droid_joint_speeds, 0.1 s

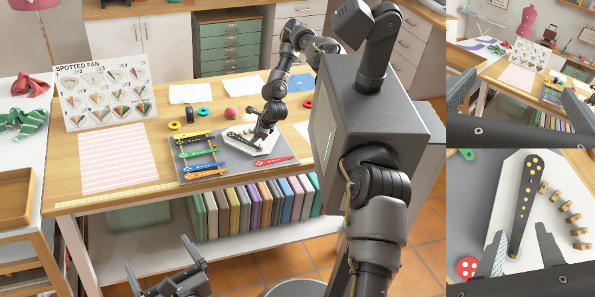R joints 46 80 -107 130 -24 -67 -64, 277 -489 85, 34 -33 -88, -18 -94 29, 38. L joints 15 59 18 108 -60 31 -110, 509 378 475, 52 -85 -9, -85 -52 9, 110. Torso joints 909. Camera 372 832 1152, 2 -76 -65, -100 -3 1

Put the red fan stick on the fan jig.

[-0.37, -0.04, -0.10, 0.10, 1.35, -0.30, -1.26, 0.65, -0.01, 0.00, 0.02, 0.00, 0.00, 0.01, 0.00, 0.00, 0.000]
